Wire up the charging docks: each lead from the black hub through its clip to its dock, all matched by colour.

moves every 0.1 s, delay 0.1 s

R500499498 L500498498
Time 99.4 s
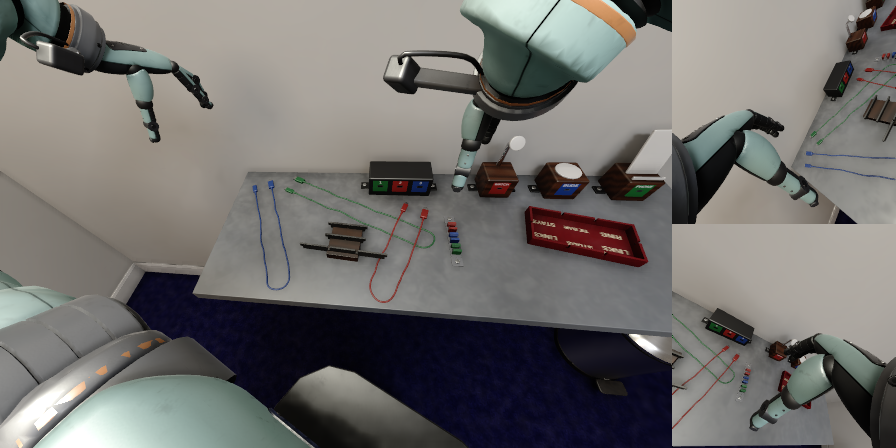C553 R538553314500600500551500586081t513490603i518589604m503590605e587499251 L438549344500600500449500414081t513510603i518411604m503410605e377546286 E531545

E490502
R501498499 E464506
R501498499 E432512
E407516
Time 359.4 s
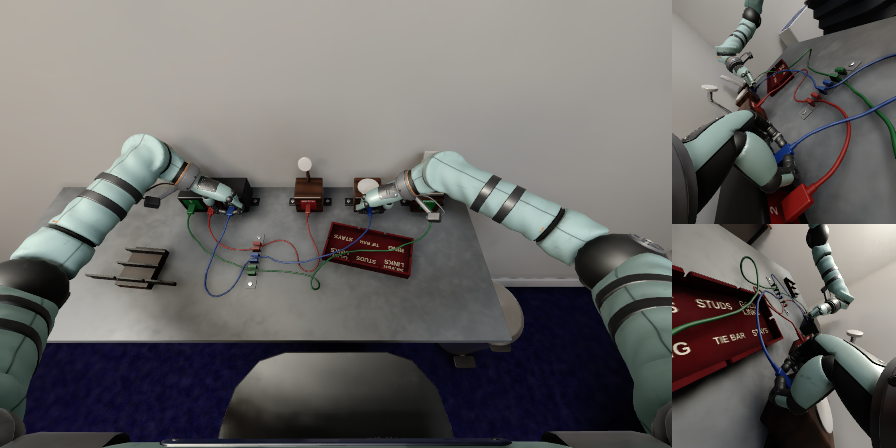C557 R522631344481596519402483492001t514529590i516548591m505538552e601584287 L437631344509599495401510505005t514474590i515450591m506462553e394586279 E500550

hold
R501498501
R502499500
R501500499
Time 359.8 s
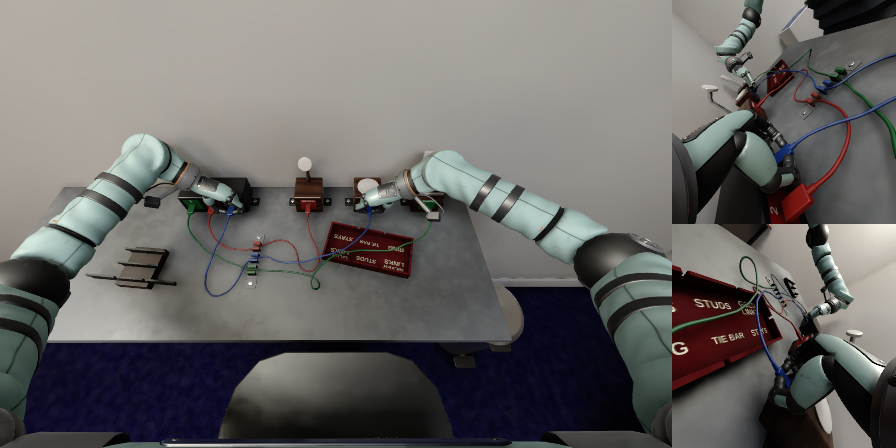C557 R522631344481596519402483492002t515529590i516548591m505538552e601584287 L437631344509599495401510505005t514474590i515451591m506462553e394586280 E500550

R501500500
R501499501
R501498502
hold
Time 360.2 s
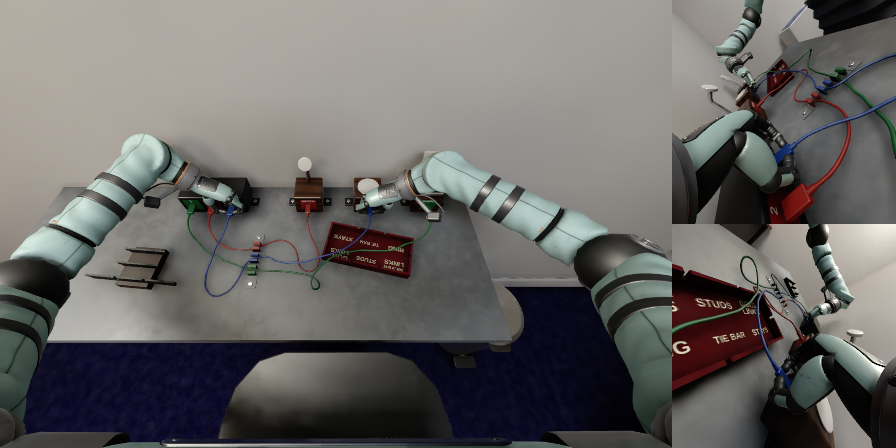C557 R522631344481596519402483492002t515529590i516548591m505538552e601584287 L437631344509599495401510505005t514474590i515450591m506462553e394586280 E500550

R501499502
hold
R501499503
hold
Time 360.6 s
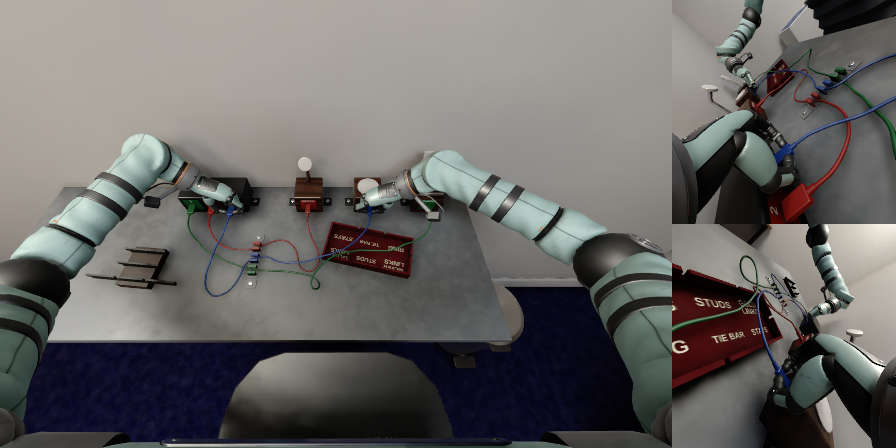C557 R522631345481596519402483492002t516528590i516548590m505538552e600584287 L437631344509599495401510505005t514474590i515451591m506462553e394586280 E500550

R501499503 Lt501490496
hold
R501499504500501500500
hold
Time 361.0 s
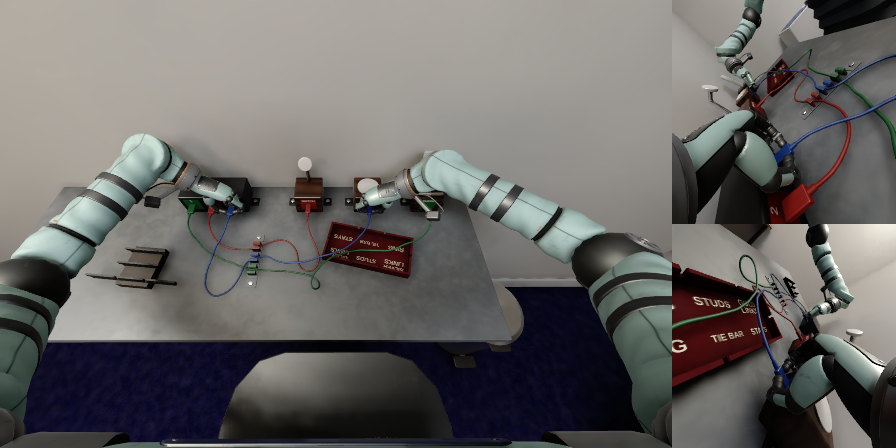C557 R522631345481596519402483492002t517528590i516547590m505538552e600584287 L437631344509599495401510505005t515474590i515450591m506462553e394586280 E500550

R502499504501501500500
hold
R502499504
R502499505501501500500
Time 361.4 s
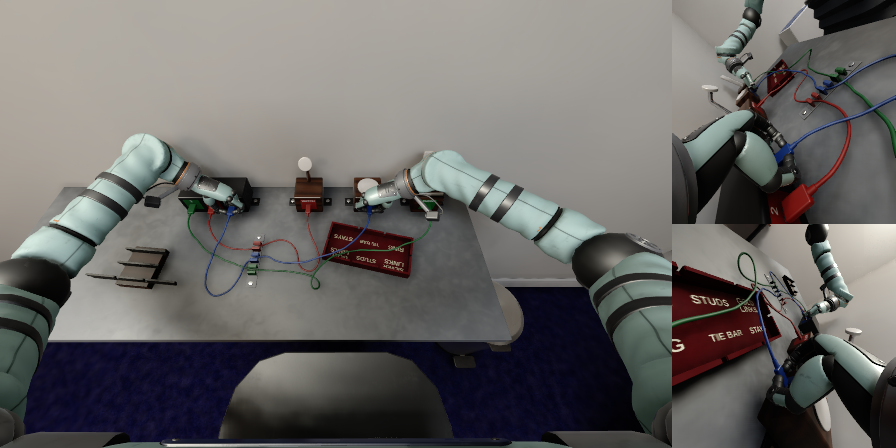C557 R522631346482596520402483493002t517528590i516547590m505538552e600584287 L437631344510599495401510505005t515474590i515450591m506462553e395586280 E500550

Rt498522488i505479479
R501500504501501499500
R501500504
R501499504500501500500
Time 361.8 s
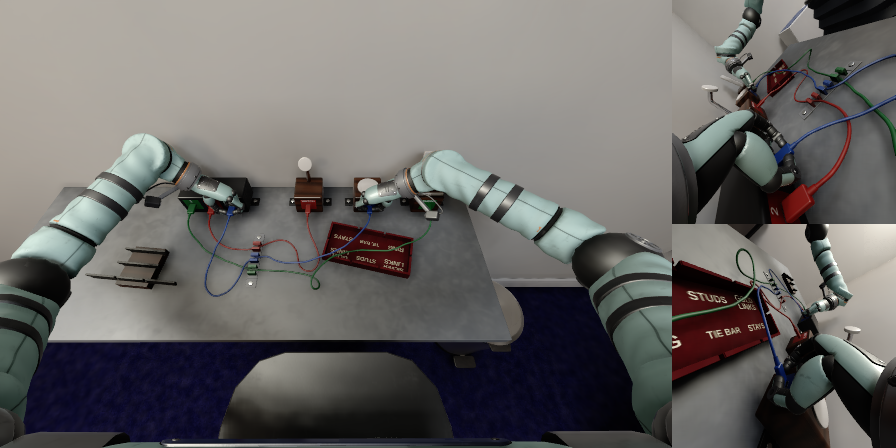C557 R521631346483596522402483494002t516528590i516547590m505538552e600584287 L437631344509599495401510505005t515474590i515451591m506462553e394586280 E500550

R501499504500501500500
R502499505501501500500
R502499505501501500500
R501499505501502500500
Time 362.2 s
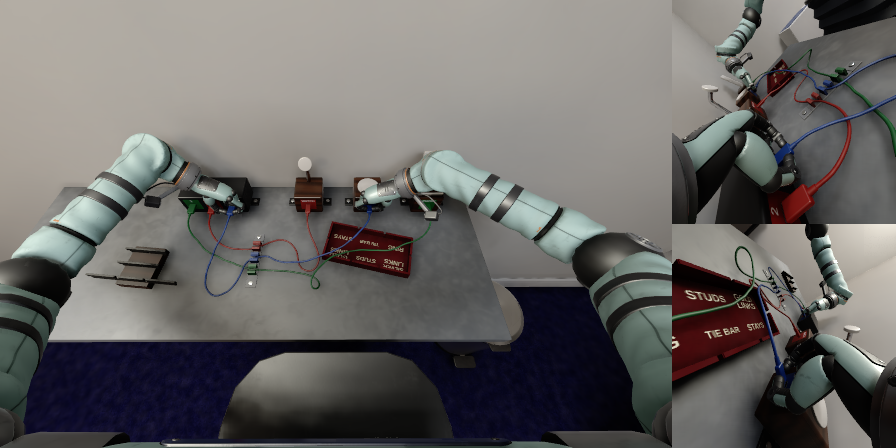C557 R522631347483596523402483495002t516528590i516547590m505538552e600584287 L437631344509599495401510505005t515474590i515450591m506462553e395586280 E500550

R501499505
R502500505501501500500
R502499505501501500500
R502499505
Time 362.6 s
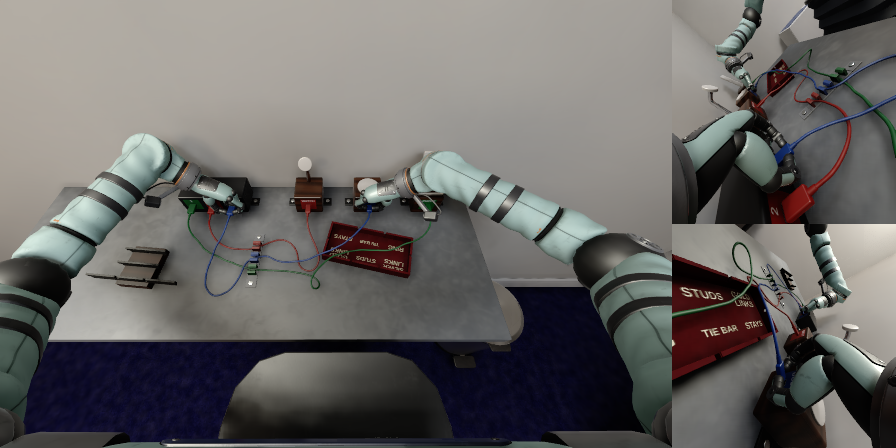C557 R522630348483596524401483497002t517528590i516547590m505538552e601584287 L437631344509599495401510505005t515474590i515450591m506462553e395586281 E500550

R502499505501502499500
R502499506
R502499506501501500500
R502499506501501500500t501524483i504480485
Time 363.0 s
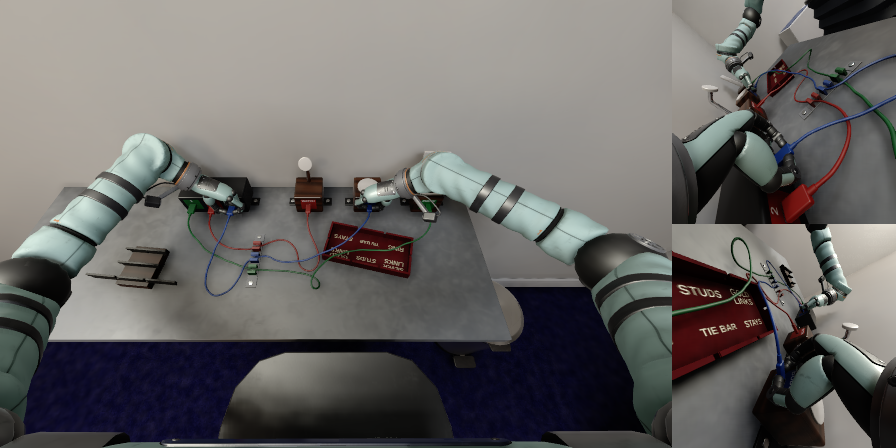C557 R522630348484595526401484499002t517528591i516547590m505538552e601584287 L437631344509599495401510505005t515474590i515450591m506462553e395586281 E500550

R502499506502501500500
R502499505503500500500
R502499505503500500500
R502498505503500499500t500521486
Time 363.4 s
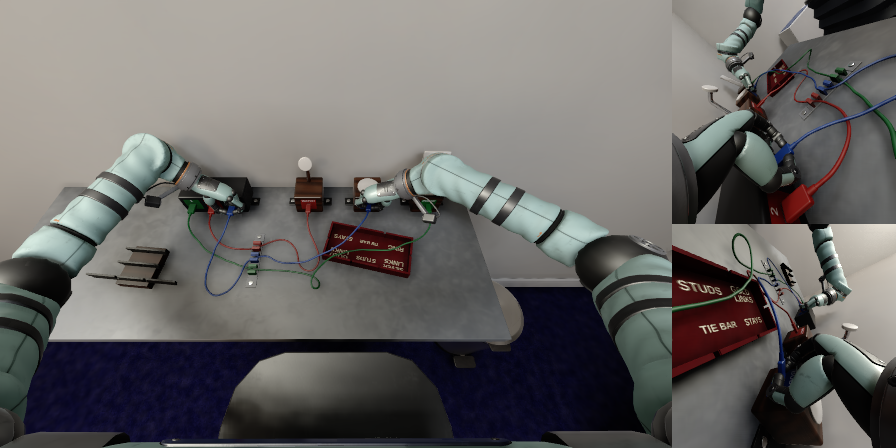C557 R522630348484594529401484498000t519530589i516548591m505538552e601584286 L437631344509599495401510505005t515474590i515450591m506462553e395586281 E500550

R502498505503499499500
R502498506502498500500
R502498506500498500500
R502498506500498500500
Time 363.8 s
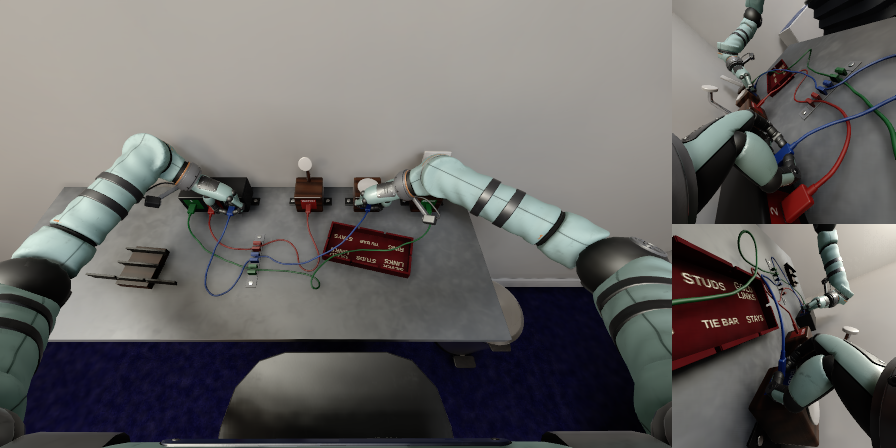C557 R522630349484593533401485495000t520531589i515548591m505538552e601585286 L437631344509599495401510505005t515474590i515450591m506462553e395586281 E500550

hold
R502498506500499499500
R502498506500498499500
R502498506499498500500
